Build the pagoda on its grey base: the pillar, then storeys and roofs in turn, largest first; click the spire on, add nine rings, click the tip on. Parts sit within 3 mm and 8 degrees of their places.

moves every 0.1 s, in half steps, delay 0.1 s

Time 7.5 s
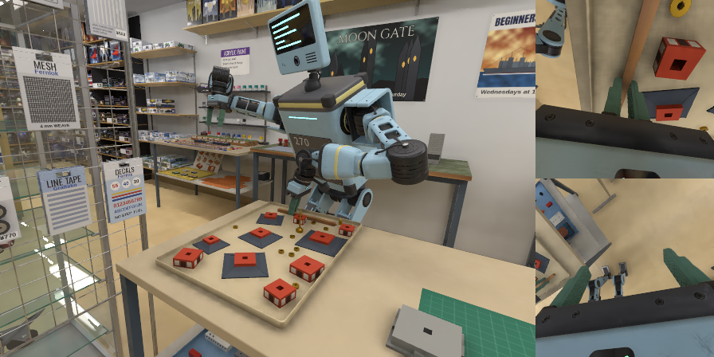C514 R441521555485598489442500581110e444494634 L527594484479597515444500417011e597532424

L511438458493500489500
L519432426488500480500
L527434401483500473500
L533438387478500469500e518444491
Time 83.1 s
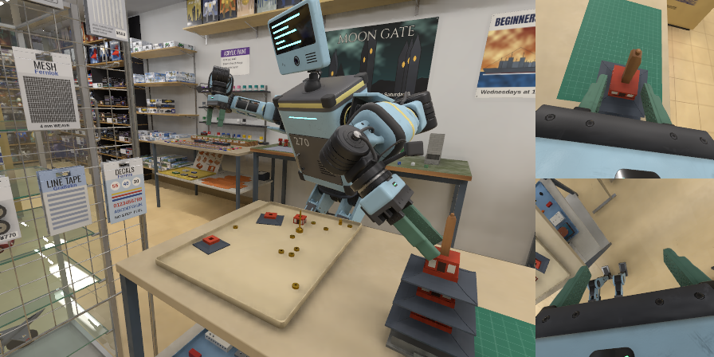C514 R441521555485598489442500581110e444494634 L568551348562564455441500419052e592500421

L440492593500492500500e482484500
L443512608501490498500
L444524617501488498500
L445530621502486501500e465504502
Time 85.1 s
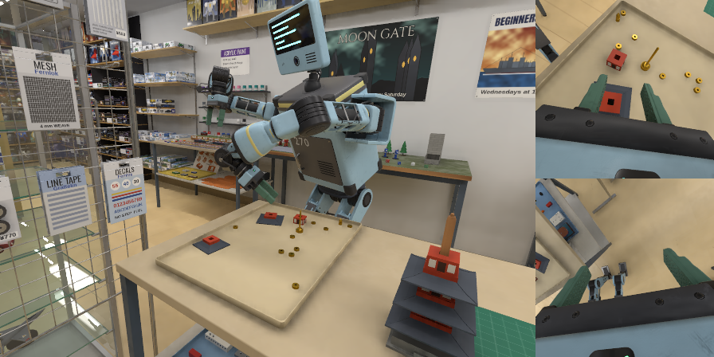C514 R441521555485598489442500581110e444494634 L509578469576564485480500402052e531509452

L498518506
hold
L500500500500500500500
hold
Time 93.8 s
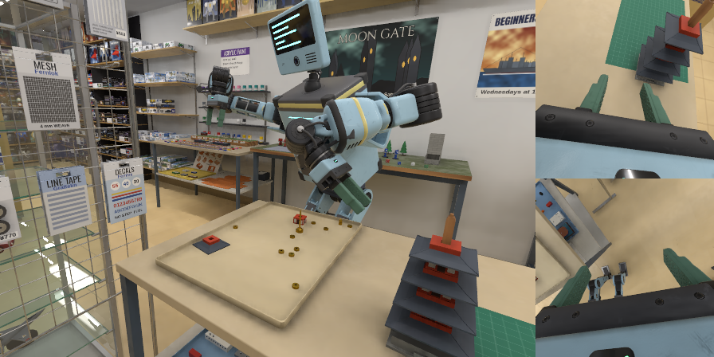C514 R441521555485598489442500581110e444493634 L554553394564564458446499416050e592495422

L465526621502494501500e444486508
L465524621502494501500e433488512
L464526623503494500500e420484519
L464526623501494498500e410478528
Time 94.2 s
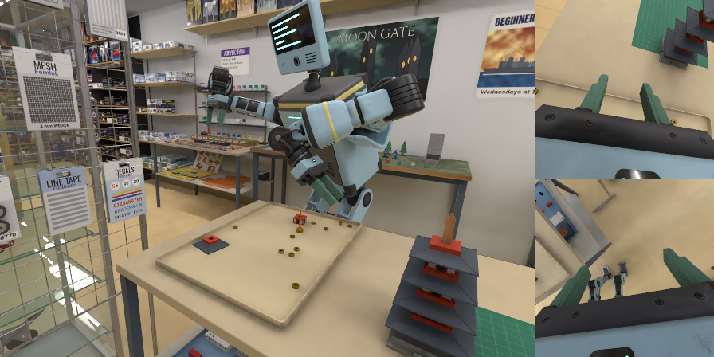C514 R441521555485598489442500581110e444494634 L547559420565564460449499414050e578491425

L463524622500494500500e404484535
L464524623502494501500e407498538
L467530620503494500500
L466536614503494500500
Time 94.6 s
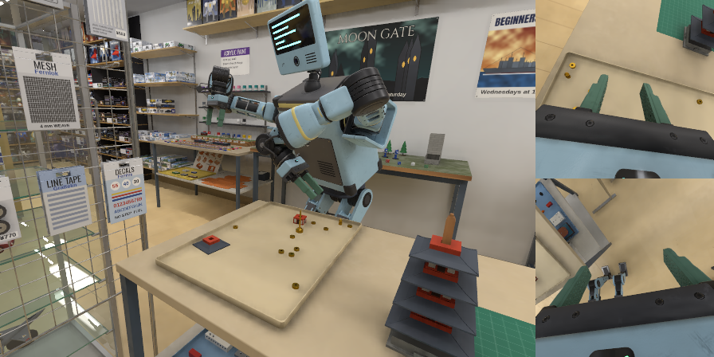C514 R441521555485598489442500581110e444494634 L539564446567564462452499413050e558491433

L471550595502494501500
L480566569
L490570541500496500500e456548526
L495562519e475538515
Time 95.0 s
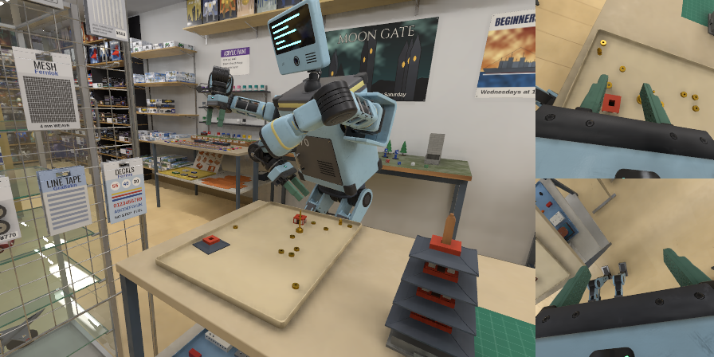C514 R441521555485598489442500581110e444494634 L534575464568564465454500411050e545500439

L498542506e491526505
L499518502e496510502
L500504500502500501500
L500500500
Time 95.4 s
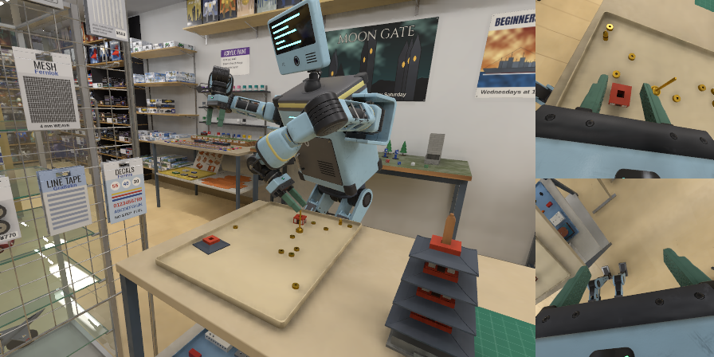C514 R441522555485598490442500581110e444495634 L534583466569564465455500411050e543504440

L500500500
L500512500
L500530500
L500544500
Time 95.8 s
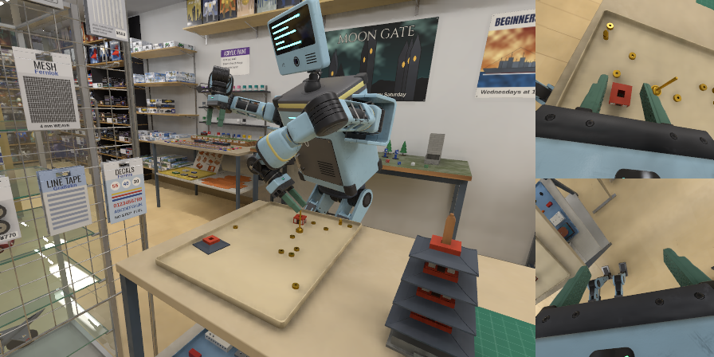C514 R441521555485598489442500581110e444494634 L534585466568565466455500411050e543506441

L502546501
L500534500
hold
hold
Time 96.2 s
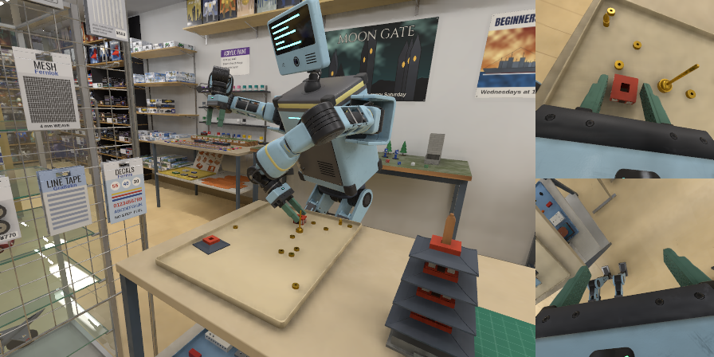C514 R441521555485598489442500581110e444494634 L534593466568564466455500411050e541511441

hold
L500500500500500500460
L500500500500500500460
L500500500500500500460
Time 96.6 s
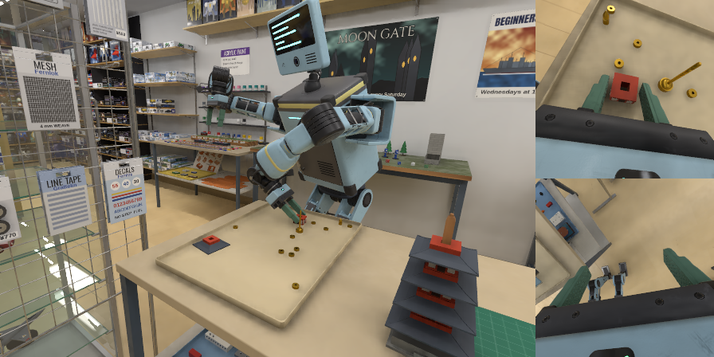C514 R441521555485598489442500581110e444494634 L534593466568564466455500411035e541511441

L500500500500500500465
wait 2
L500488500
L500466500
L501444496e512456492
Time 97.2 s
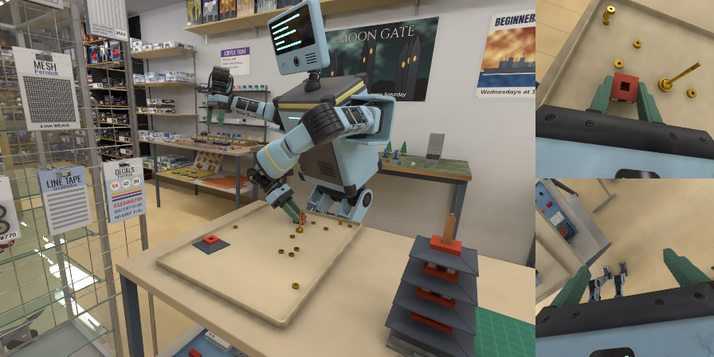C514 R441521555485598489442500581110e444494634 L534591466568564466455500411035e542509441

L504426488
L508422465
L515430435501502498500
L519438407501504498500
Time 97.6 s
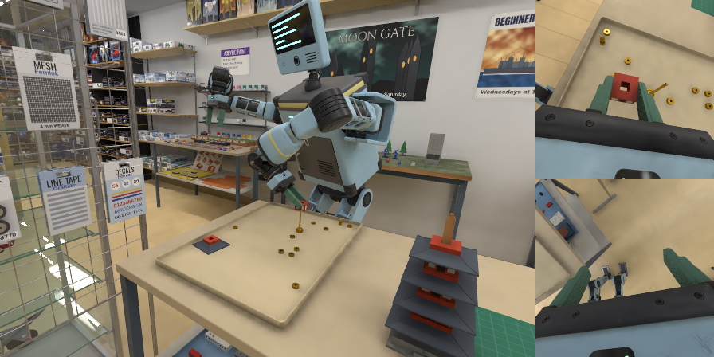C514 R441522556485598489442500581110e444494634 L535575460568565466455500411035e550497436

L523448392498506499500e573458464
L526454387498506499500e572462471
L527456385498506499500e571468476
L525456384e572474479
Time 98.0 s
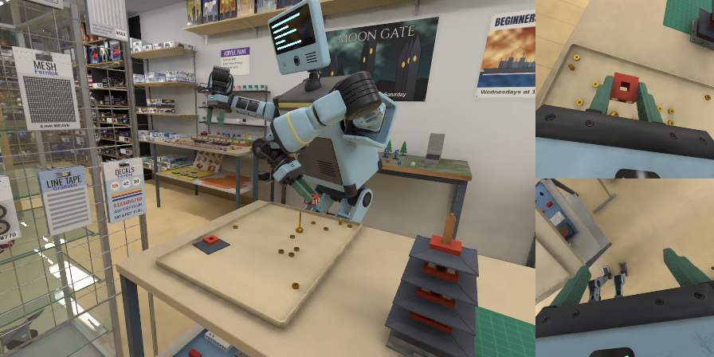C514 R441522555485598489442500581110e444495634 L540564437567564464452501412035e567489429

L524454382499506502500e568478483
L525456384e561480488
L524456385498506499500
L522456384498506499500
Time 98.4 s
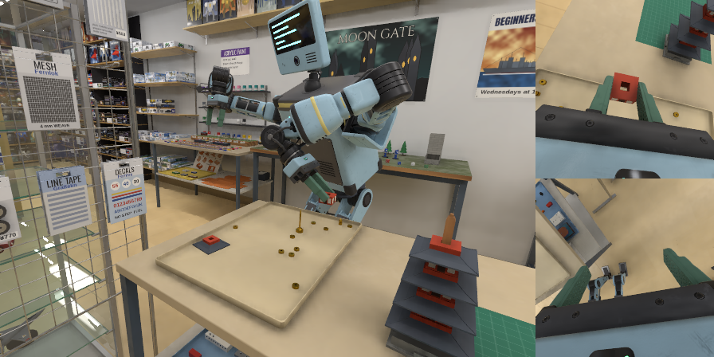C514 R441521555485598489442500581110e444494634 L546554411566565462449501414035e581485426

L525458384498506499500
L525456384499506502500
L524456382499506502500
L524454382497506500500
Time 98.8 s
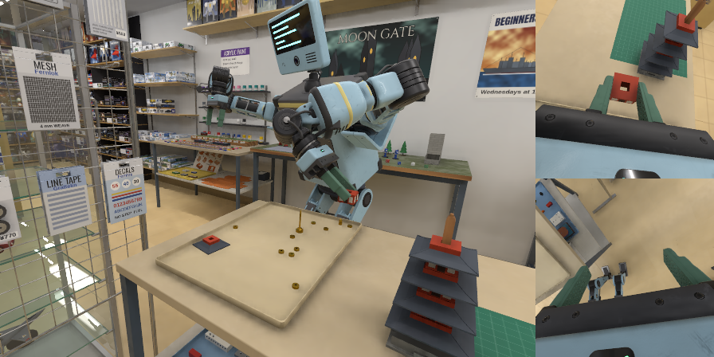C514 R441521555485598489442500581110e444494634 L551544386564565459446501416035e588484425

L522456384498506499500
L526458389498506499500e499520494
L529464398497506500500
L533476416
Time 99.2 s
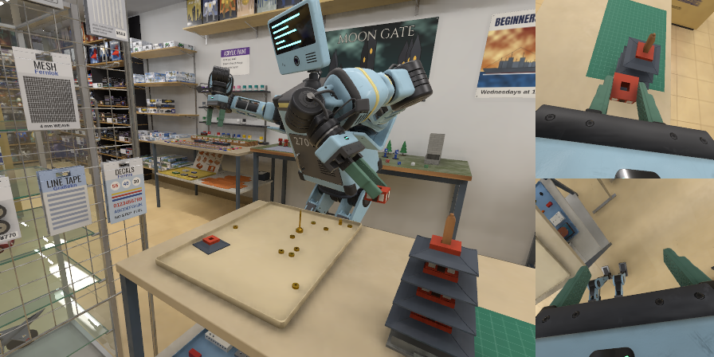C514 R441522555485598489442500581110e444494634 L557535362563565457443501418035e588487424

L531484443498504499500e503512497
L524494468498504499500e509514495
L510498485e507508498
hold
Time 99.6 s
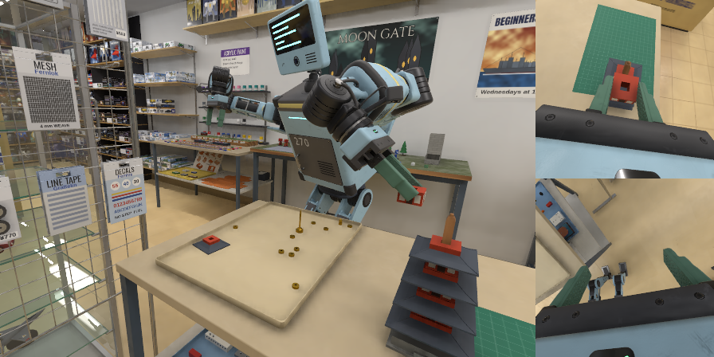C514 R441521555485598489442500581110e444494634 L563532351562565455441500419035e589489424

hold
hold
hold
L517502488
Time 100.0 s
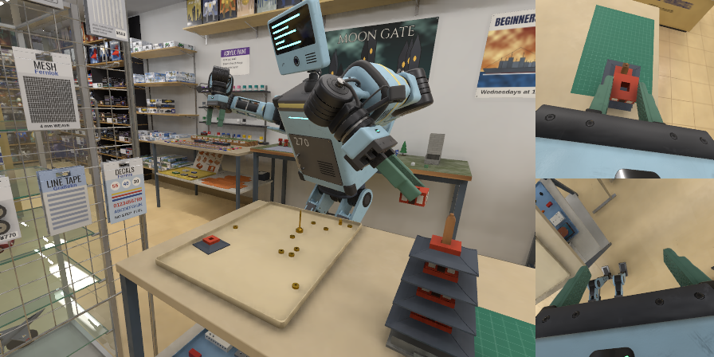C514 R441521555485598489442500581110e444494634 L563532351562564455441500419035e589489424

L535502477
L545502467
L545502467e519514495
L535508477e515516494
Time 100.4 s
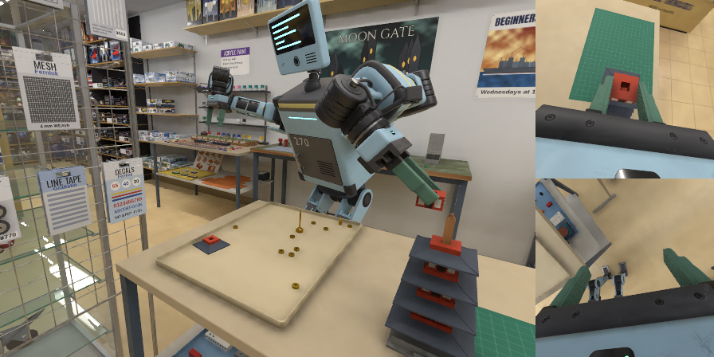C514 R441521555485598489442500581110e444494634 L570532345562565455441500419035e593491423

L519516487e509518495
L506520492e501510498
L503522497e497506497
L500512500e503506500
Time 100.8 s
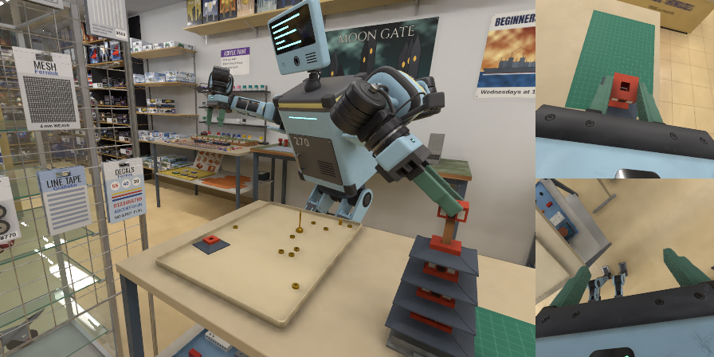C514 R441522555485598489442500581110e444494634 L574536342562564455441500419035e594494422

hold
hold
hold
L497516500
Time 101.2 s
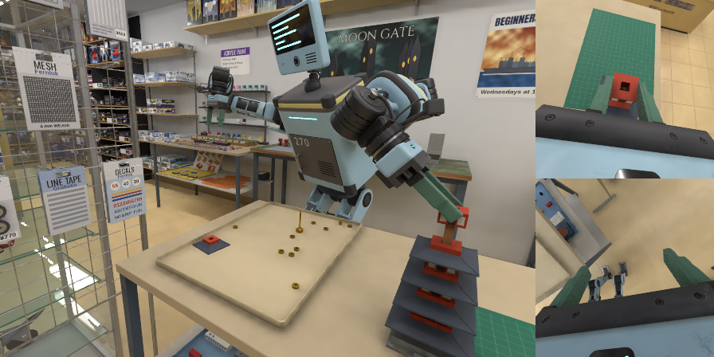C514 R441521555485598489442500581110e444494634 L574537342562564455441500419035e594494422

L497532500
L498534499
L500528500
L499522502
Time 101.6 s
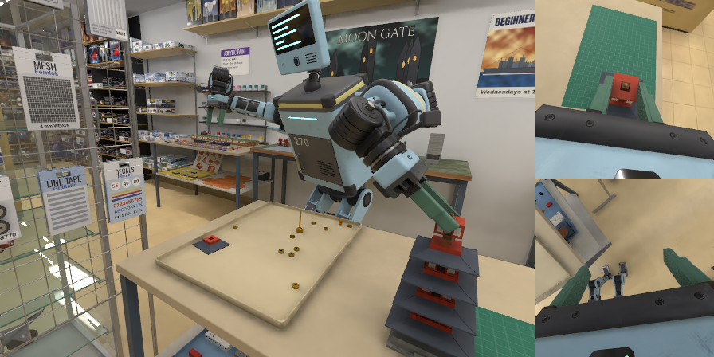C514 R441521555485598489442500581110e444494634 L574543342562564455441500419035e594497422

L499518502
L500510500
hold
hold
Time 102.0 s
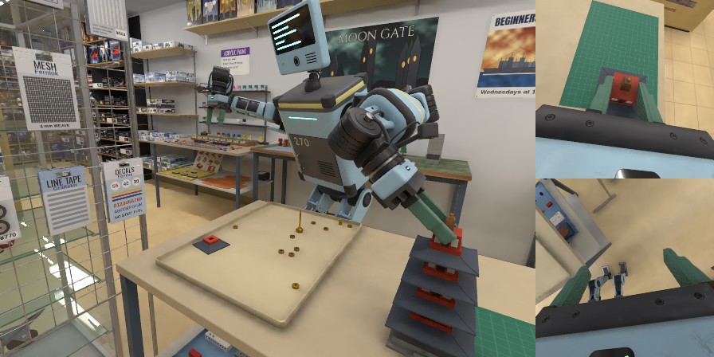C514 R441521555485598489442500581110e444494634 L574546343562564455441500419035e593498422

L500502500500500500511
hold
hold
hold
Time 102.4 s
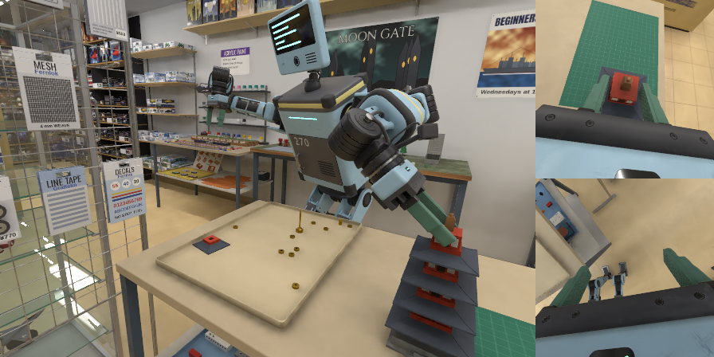C514 R441521555485598489442500581110e444494634 L574546343562564455441500419046e593498422

L492492506
L476480517500502500500
L449480534500510500500
L424492552500522500500e505482504
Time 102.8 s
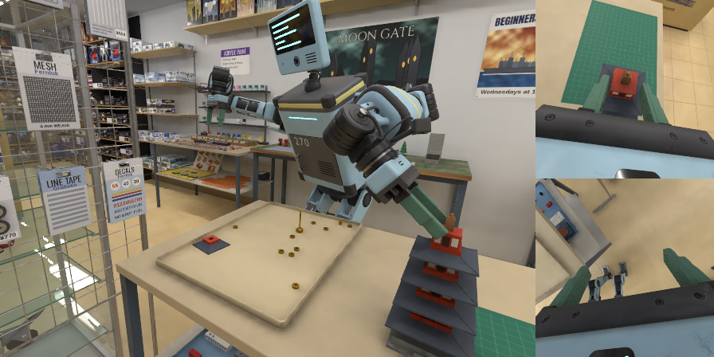C514 R441521555485598489442500581110e444494634 L568543346560564453439500421046e593497422

L408510562500536500500e506482502
L397526569500544500500
L392536572500548500500
L389538572500550500500
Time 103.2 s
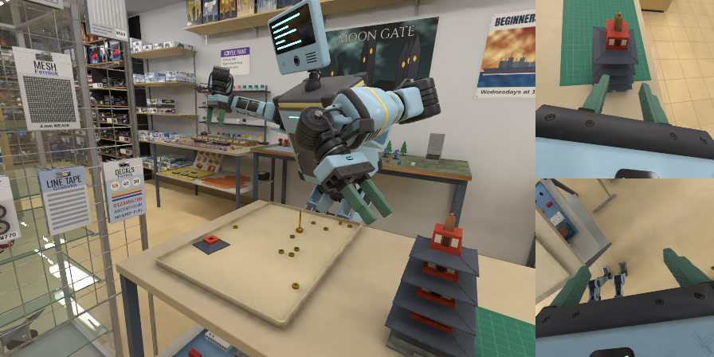C514 R441521555485598489442500581110e444494634 L546548361543564436417500444046e594495422

L391536574500550500500e473502501
L391536574500548500500e463496504
L390536575502548501500
L388538577502550501500
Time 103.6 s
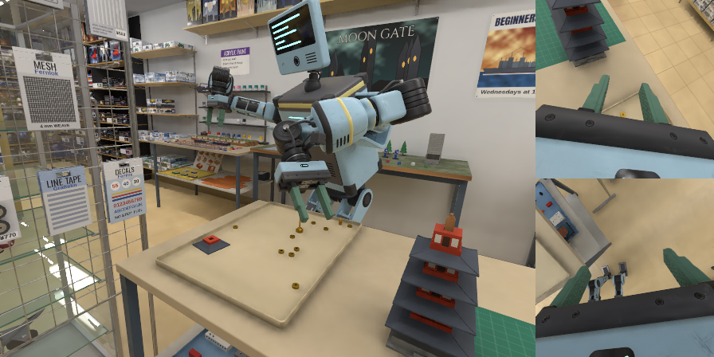C514 R441521555485598489442500581110e444494634 L522556378517564425402500478046e586495423

L388538577500550500500
L390536578500550500500e446508510
L390536578500550500500e443506513
L390536578500550500500e445512514
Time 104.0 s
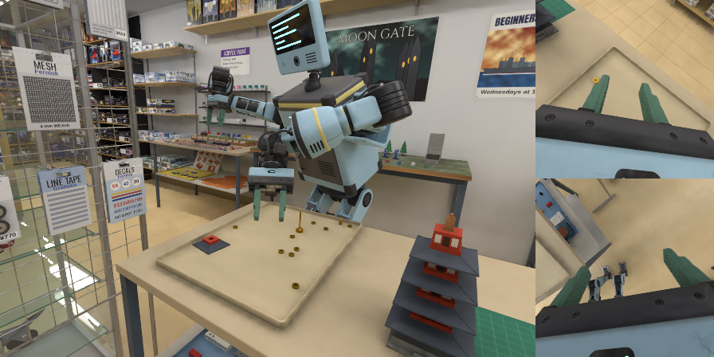C514 R441521555485598489442500581110e444494634 L498564395488564424401500516046e574497425

L390536581502550501500e442514517
L390534581502550501500
L394538579500548500500
L404540574500546500500
